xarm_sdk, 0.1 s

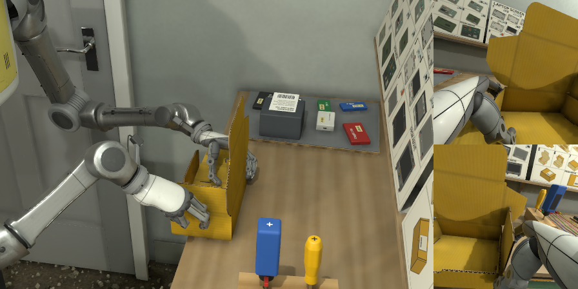R 551 -21 66, 16 39 -91, 95 -30 4, 75, tips 11 5 134, 25 97 136, 7 96 135, -10 44 70. L 622 194 27, 28 -74 -61, -95 -13 -28, 63, tips 13 -14 131, 26 -94 135, 7 -94 135, -11 -43 71. Base. Camera 809 -995 880, -16 83 -53, 98 18 -1
right.set_servo_cartesian([551.4, -20.7, 65.8, 177.3, -24.9, 73.8])
right.set_gripper_position(616)
right.move_thumb(11.1, 5.1, 134.0)
right.move_index(24.6, 96.8, 135.8)
right.move_middle(6.9, 96.1, 135.2)
right.move_ring(-10.4, 43.5, 70.2)
left.set_servo_cartesian([622.0, 193.7, 26.9, -155.7, -47.9, -100.6])
left.set_gripper_position(518)
left.move_thumb(12.9, -14.3, 130.5)
left.move_index(25.7, -93.6, 135.2)
left.move_middle(7.1, -93.8, 135.5)
left.move_ring(-11.1, -43.5, 71.4)
base.move(0.0, 0.0, 0.0)

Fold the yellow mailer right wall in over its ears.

right.set_servo_cartesian([551.9, -24.1, 64.7, 178.3, -25.1, 83.8])
right.set_gripper_position(498)
right.move_thumb(11.1, 14.1, 134.0)
right.move_index(25.6, 93.8, 135.8)
right.move_middle(6.9, 93.1, 135.2)
right.move_ring(-10.4, 43.5, 67.2)
left.set_servo_cartesian([620.0, 188.1, 13.7, -154.3, -47.1, -102.1])
left.set_gripper_position(629)
left.move_thumb(9.7, 2.7, 130.8)
left.move_index(26.0, -86.6, 135.6)
left.move_middle(7.2, -93.6, 135.4)
